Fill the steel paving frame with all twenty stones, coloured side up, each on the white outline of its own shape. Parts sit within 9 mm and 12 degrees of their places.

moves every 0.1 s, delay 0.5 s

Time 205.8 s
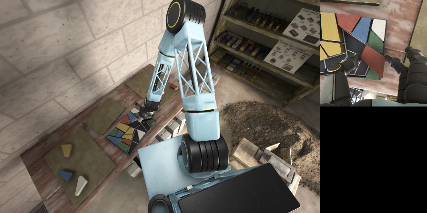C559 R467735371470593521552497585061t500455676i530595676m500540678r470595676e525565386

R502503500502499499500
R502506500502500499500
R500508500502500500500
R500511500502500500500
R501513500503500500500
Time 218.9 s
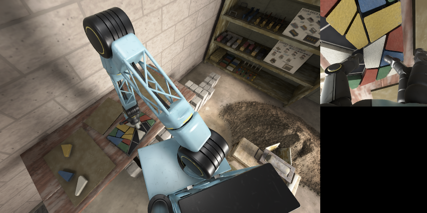C559 R448742360489599512443484580059t500458676i530614666m500540678r470613666e463559350

R499484498t500493500m500507500
R496476492500495500500t500490500m500510500
R490472484499489499500t500488500m500511500
R480476471499481499500t500488500m500511500
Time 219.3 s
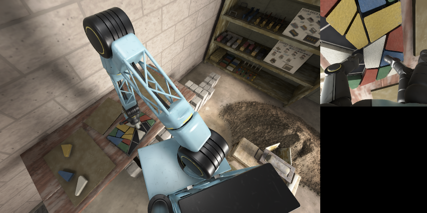C559 R448742360489599512443484580059t500457676i530624658m500540678r470624658e463559350

R472485458499475498500t500488500m500511500
R466493451499473498500t500488500m500511500
R464498449499472498500t500488500m500512500
R465500448499472498500t500491500
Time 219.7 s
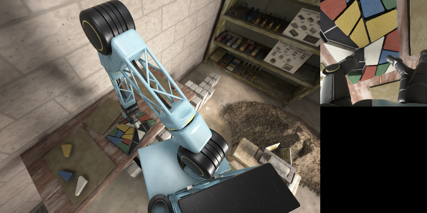C559 R447734358488599511439484578074t500450676i530624657m500548678r470624657e465553346

R465500447499472498500
R464500447499472498500
R464500447500472498500
R464500448500472499500
